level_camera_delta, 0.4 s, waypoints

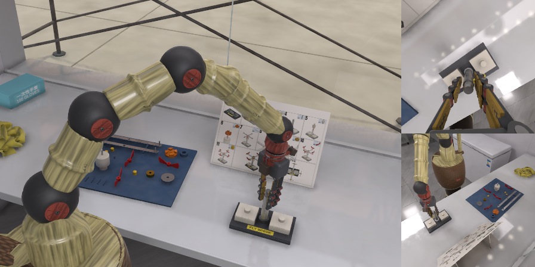R 263 972 1085, -1 100 1, 62 1 -78, 34. Base. Camera 1094, 2 55 83, 100 -4 0

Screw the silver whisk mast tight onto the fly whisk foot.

R500500500500451500500 B500500500
